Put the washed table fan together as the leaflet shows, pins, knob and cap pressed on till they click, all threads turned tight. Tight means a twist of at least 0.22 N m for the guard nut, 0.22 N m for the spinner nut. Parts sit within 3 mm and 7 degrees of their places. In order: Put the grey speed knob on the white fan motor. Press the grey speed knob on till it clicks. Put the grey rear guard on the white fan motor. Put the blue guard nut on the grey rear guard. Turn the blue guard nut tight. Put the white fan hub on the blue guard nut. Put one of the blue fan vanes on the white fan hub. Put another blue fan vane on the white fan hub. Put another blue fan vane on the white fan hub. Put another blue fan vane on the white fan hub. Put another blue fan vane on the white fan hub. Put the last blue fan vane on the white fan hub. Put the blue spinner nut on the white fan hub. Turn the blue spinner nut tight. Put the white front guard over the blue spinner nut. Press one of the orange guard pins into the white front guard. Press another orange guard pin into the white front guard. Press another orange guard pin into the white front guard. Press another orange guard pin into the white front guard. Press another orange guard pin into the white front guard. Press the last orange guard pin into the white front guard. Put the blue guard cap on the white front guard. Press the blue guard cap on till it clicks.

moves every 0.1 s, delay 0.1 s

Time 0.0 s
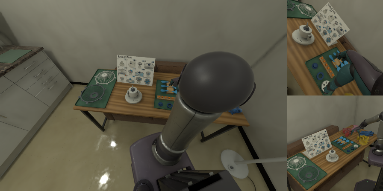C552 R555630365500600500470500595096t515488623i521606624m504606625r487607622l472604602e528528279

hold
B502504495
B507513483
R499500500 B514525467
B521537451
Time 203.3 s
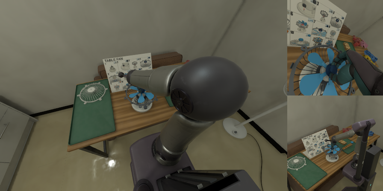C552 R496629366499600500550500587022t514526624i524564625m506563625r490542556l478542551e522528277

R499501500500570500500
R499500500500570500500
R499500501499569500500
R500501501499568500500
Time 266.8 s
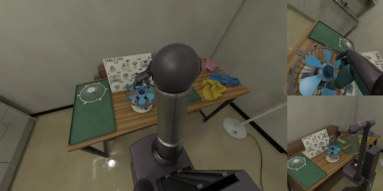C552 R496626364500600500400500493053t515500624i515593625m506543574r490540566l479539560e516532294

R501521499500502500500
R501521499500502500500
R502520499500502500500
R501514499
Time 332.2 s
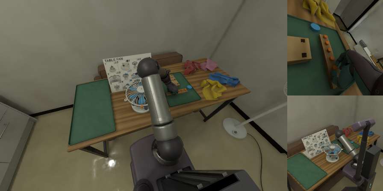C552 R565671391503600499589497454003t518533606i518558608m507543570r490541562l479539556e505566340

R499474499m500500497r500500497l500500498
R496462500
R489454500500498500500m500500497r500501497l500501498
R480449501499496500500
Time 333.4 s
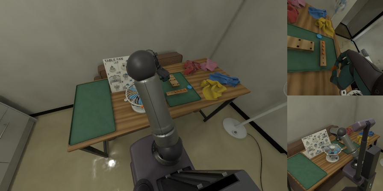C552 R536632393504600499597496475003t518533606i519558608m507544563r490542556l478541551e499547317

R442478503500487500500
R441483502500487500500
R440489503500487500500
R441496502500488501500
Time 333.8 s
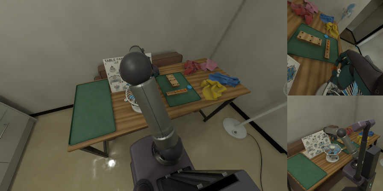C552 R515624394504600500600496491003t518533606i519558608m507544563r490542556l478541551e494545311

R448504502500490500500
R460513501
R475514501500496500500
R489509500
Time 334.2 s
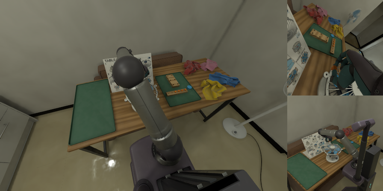C552 R497626395504600500600496502003t518533606i519558608m507544563r490542556l478541551e489547310

R497503500500499501500
R500500499
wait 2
R501502499t502513493i502487492r500501501
R501505498t503520488i504481487m500500501
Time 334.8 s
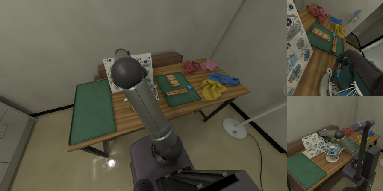C552 R495628395504600500600496503003t518533607i519558608m507544563r490542556l478541551e487548310

R501507498t503522486i504479485m500501500r500501500l500501500
R501508498t502523486i504478485
R501508499
R501509499
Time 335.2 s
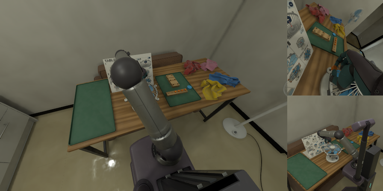C552 R495630394503600500600497503003t518533607i518558608m507545563r490543556l478542551e487548310

R501509499t503523485i505478484
R502509499
R501509499
R501511499
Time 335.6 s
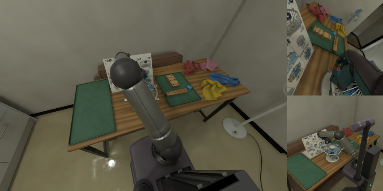C552 R495633394503600500600497503003t518533607i518558609m507545563r490543556l478542551e486549311

R501511499
R501511498
R501512498
R501513497
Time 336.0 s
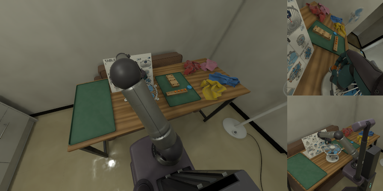C552 R495635395503600501600497503003t518533606i518558608m507545563r490543556l478542551e486550312

hold
R501511498
R501509499
R501506500
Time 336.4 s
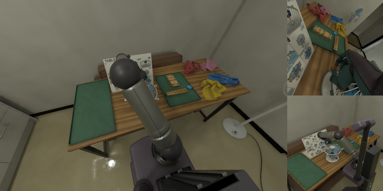C552 R495635395503600501600497503003t519533606i518558608m507545563r490543556l478542551e485550312

R501503500
R501501500
hold
hold
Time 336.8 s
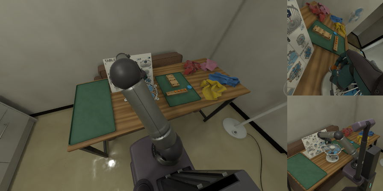C552 R495635394503600500600497503003t518533606i518558608m507545563r490543556l478542551e486550312

R501506499t503524484i506476482m500500499
R501510498t503526482i506475481
R501512497
R501514497
R501514497
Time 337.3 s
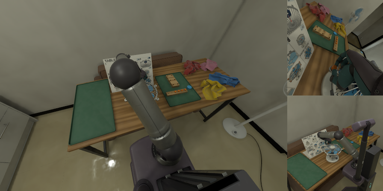C552 R495635395503600501600497503003t518534606i518559608m507545562r490543556l478542551e485550312

hold
R501511499
R501507500
R501503501
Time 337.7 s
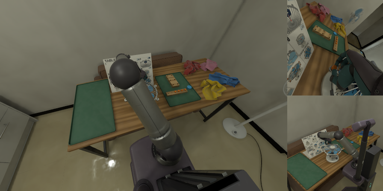C552 R495635395504600500600496503003t519534606i518559608m507545562r490543556l478542551e485550312

R501501501
R501500501
hold
hold
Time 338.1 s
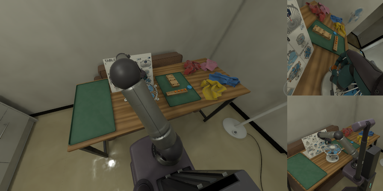C552 R495635394504600500600496503003t518534607i518559609m507545562r490543556l478542551e486550312

R501506499
R501511498
R501514497
R501516496
hold
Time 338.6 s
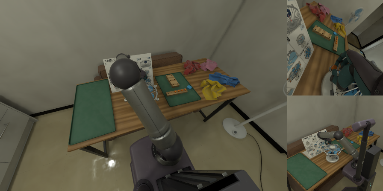C552 R495635395504600500600496503003t518534606i518559609m507545562r490543556l478542551e485550312

hold
R500512499
R500508500
R500504501
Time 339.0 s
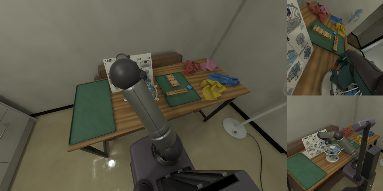C552 R495635394504600499600496503003t519534606i518559609m507545562r490543556l478542551e485550312

R500501501
R500500501
hold
hold
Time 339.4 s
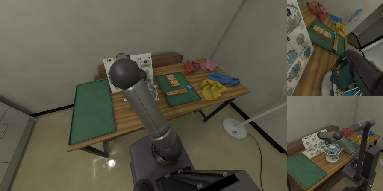C552 R495635394504600499600496503003t518534607i518559609m507545562r490543556l478542551e485550312

R501506499
R502512498
R502516497e500502503
R501518496
hold
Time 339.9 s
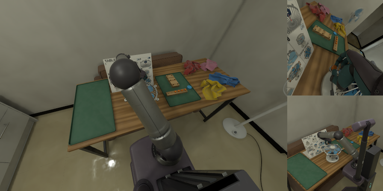C552 R495635395504600500600496503003t518534607i518559609m507545562r490543556l478542551e485550312

hold
R500514498
R500509499
R501504500
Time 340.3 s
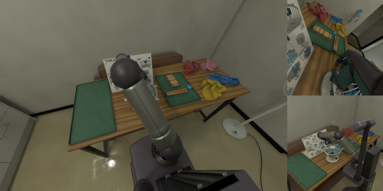C552 R495635394504600499600496503003t519534606i518559609m507545562r490543556l478542551e486550313

R501501501
R501500501
hold
R501500501
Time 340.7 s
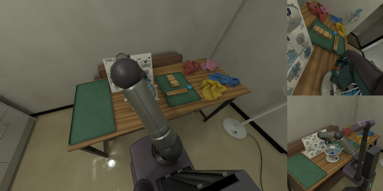C552 R495635394504600499600496503003t518534607i518559609m507545562r490543556l478542551e486550312

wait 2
Rt501514492i503485491
R501499500t500500499i500499500
Rt500498500i500502500
R501496500t500496500i499504500
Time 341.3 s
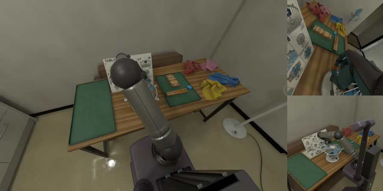C552 R495635394504600500600496503004t518533607i518559609m507545562r490543556l478542551e486550312

R499487500t500492500i499509499m500499503r500499502l500499501
R496480500t499492500m500499506r500500504l500500503
R491486500t499497500i499504499r500499505l500499504
R488501500t499501500m500500506r500499503l501497504
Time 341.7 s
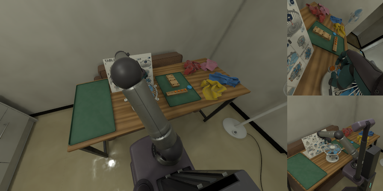C552 R494631394503600500600497503016t518525607i517567608m507544566r490543559l478541553e487549311

R490511500m500500506r500497504l501498505
R496513499i500499500r500498504
R501512498m499499503
R503512498r500500502l500500502
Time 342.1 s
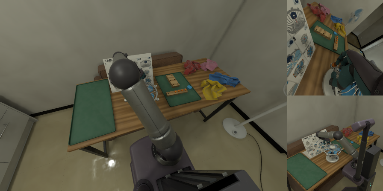C552 R491633395504600500600496503013t517527607i517566607m507544573r490540564l478539558e485550312

R502511498
Ri499502503r500500501
R500508498i499503504
Ri499503505l501500500
Ri499504506
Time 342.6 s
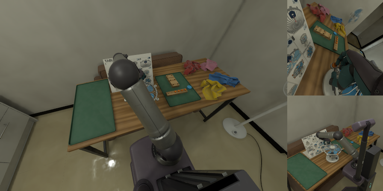C552 R491634395504600501600496503011t517527607i518565605m506543574r490540566l478539560e484551312

R500506499t500499500i498505506
R501495499i498506506
R504482499i498507506
R518471498499503501500
R535465498500506501500i500501500
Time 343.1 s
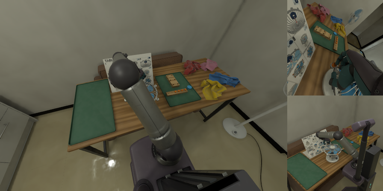C552 R491632394504600500600496503014t517527607i517569610m506543574r490540566l479539560e485550311

R550477498500509501500i501497497
R558495498500511500500
R562512499500512500500
R561520498500512500500i500499499
